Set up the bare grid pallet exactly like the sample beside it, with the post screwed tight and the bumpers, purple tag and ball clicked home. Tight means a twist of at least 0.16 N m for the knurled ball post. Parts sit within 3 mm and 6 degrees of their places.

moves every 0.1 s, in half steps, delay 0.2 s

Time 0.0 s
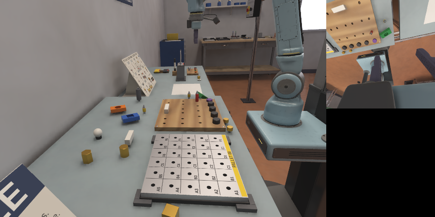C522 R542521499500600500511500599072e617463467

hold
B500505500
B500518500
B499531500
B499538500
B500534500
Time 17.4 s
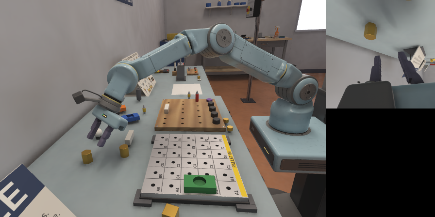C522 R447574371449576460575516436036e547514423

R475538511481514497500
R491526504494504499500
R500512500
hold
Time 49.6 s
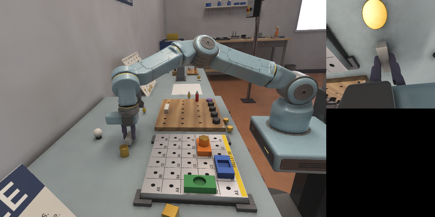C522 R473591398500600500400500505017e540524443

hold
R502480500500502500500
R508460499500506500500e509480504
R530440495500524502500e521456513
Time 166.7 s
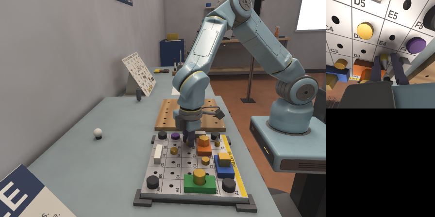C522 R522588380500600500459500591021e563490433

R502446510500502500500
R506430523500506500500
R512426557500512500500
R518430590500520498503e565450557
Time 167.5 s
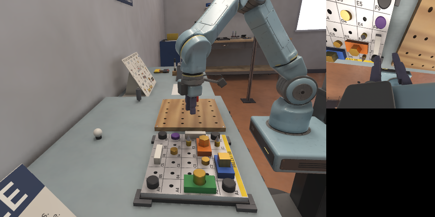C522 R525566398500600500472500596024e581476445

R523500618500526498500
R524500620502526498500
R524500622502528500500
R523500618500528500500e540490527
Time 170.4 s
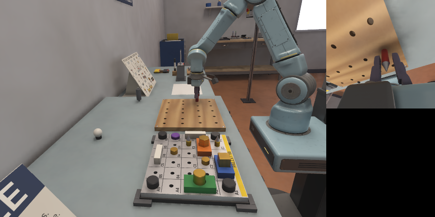C522 R541585481500600500537500593024e597474474

R500500500500500500476
hold
hold
hold
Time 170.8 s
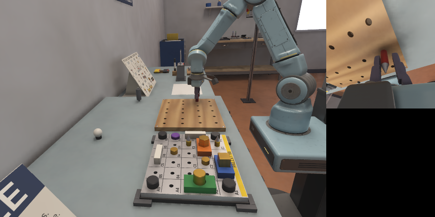C522 R542586482500600500537500593023e597474474

hold
hold
hold
hold
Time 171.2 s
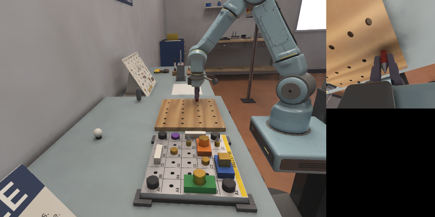C522 R542586482500600500537500593014e597474474

R500482500
R499462496500498500500
R495442474500492500500
R491430449500484500500
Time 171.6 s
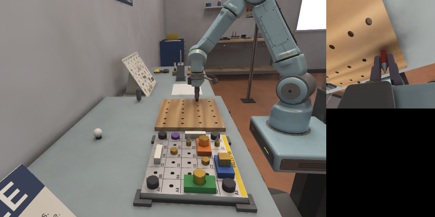C522 R542584482500600500537500593014e598474474

R485430415500474500500
R480440390500466500500e516482454
R478466380500464500500e500492465
R478490378500462500500
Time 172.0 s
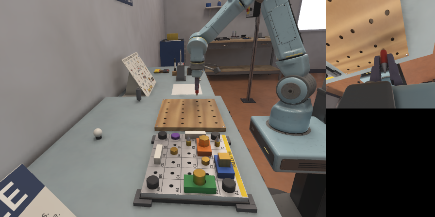C522 R540570471500600500525500597014e604468464

R476500376500462500500
R478500378498464500500
R480500378498462500500
R477500376500460500500
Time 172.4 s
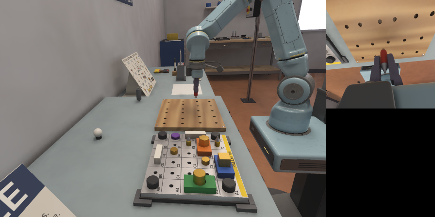C522 R535565444500600501497499600014e601468457

R478500378500462500500
R478500378500462500500e438526475
R478500378500462500500
R476500378498462500500
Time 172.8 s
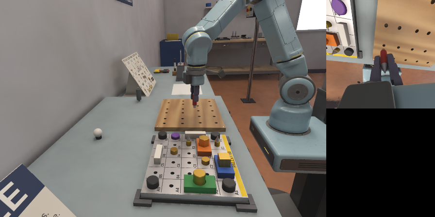C522 R530565416500600500468499595014e591471451

R478500378498464500500
R478502378500464500500
R478510378500462500500
R477520384500462500500
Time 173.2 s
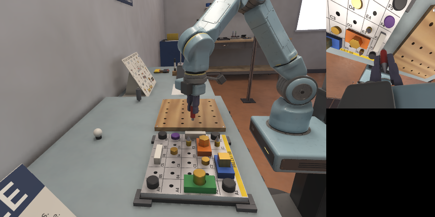C522 R526565389500600500442500582014e577478443

R480538402498468500500e444558439
R486554423498478500500e453554452
R491546459498488502500e470536471
R496526487
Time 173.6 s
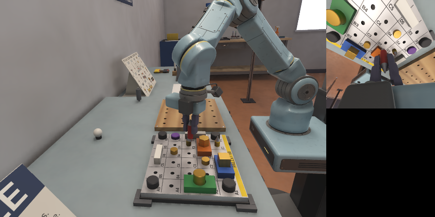C522 R521570364500600500422500563014e564490428

R500510502500500500500
hold
hold
hold
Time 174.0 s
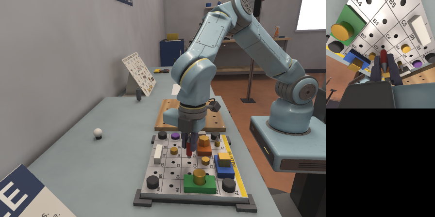C522 R520577359500600500419500558014e560495424

hold
R500510500
R498518500
R498518500500500498500
R500512500
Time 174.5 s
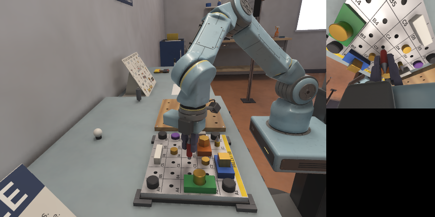C522 R520579359500600500419500558014e560495423

R500508500
R500508500
R500510500
R500512500
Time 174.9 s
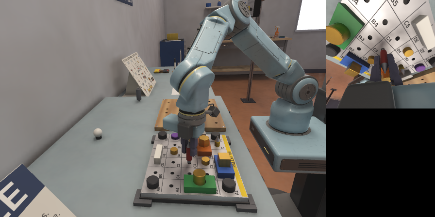C522 R520581359501600500419501558014e559497423

R500512500
R500510500
hold
hold
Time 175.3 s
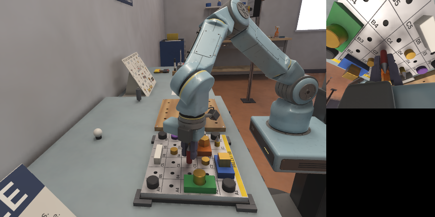C522 R520584359501600500419501558014e558498423

R500504500500500500510
R500504500500500500507
hold
hold
hold
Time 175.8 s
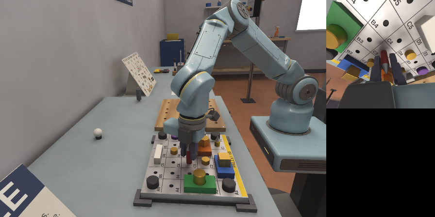C522 R520584358500600500419500558021e558498423

hold
R502498500
R502494498
R502480498
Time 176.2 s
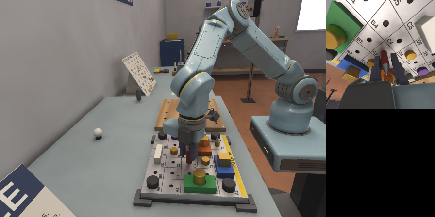C522 R520584359501600500419500558021e558498423

R500462500
R499442506
R495430517
R483432550500502500500
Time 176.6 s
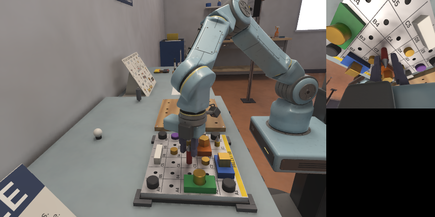C522 R520580358500600500419500558021e559496423

R469446587500506500513e519472560
R461470611500506500500e513480571
R457490620500506500500e509486572
R457498622500506500500e506492568
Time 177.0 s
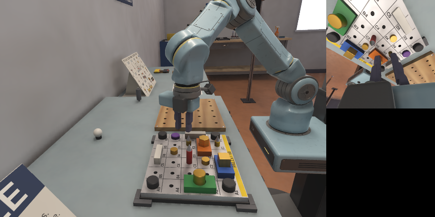C522 R516566369500600500420500560021e564489431

R455500624500508500500
R457500620500508500500
R455500624502506500500
R457500622502506500500
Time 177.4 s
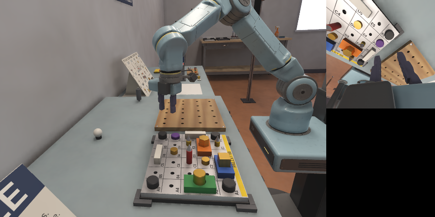C522 R507564395500600499423500564034e566487446

R457502622500506500500
R455502624500508500500e494520558
R457500622500508500500
R457500622500506500500
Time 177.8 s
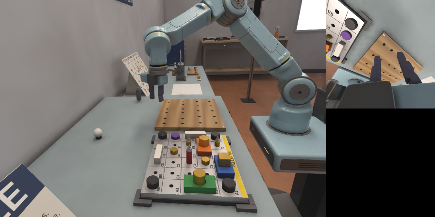C522 R497564423500600500426500568034e567488458

R457500620500506500500
R457500620500508500500
R457500622500508500500
R457500622500506502500
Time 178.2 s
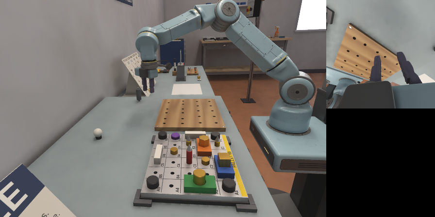C522 R487564450500600499430501571034e565494469

R456500618502506502500
R462500606502506500500
R468502591500504500500
R470506583500504500500
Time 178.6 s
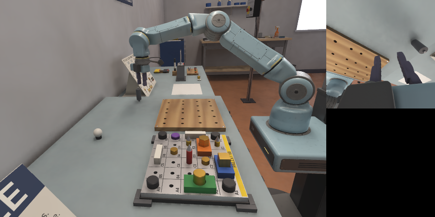C522 R477564477500600500434500575034e559504476

R474518570500504500500
R476530559500504500500
R482530546
R491528526
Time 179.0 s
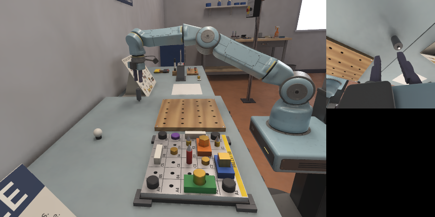C522 R471566495500600500436501577034e551519478

R497520507
hold
R498504500
hold
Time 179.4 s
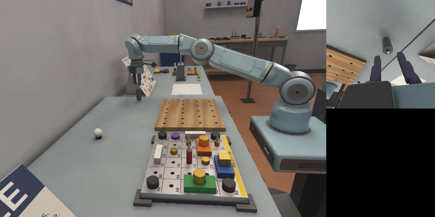C522 R469572501500600500437500578034e546529479

hold
hold
R500506502500498502500
R501510504500494502500
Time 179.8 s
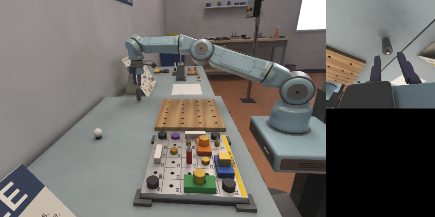C522 R468572502500600500437500578034e546529479

R501512504500492500500
R501514504500494500500
R501518504500496500500
R500520502
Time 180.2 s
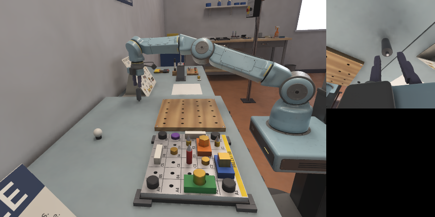C522 R468574502500600500434500575034e547528480

R500526500
R500524500
R500524500
R500524500e504506511
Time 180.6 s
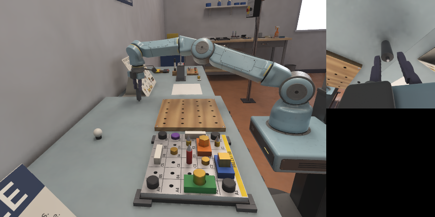C522 R469579503500600500433500574034e548528482

R498516502e502510510
R497508505
R496502503
hold
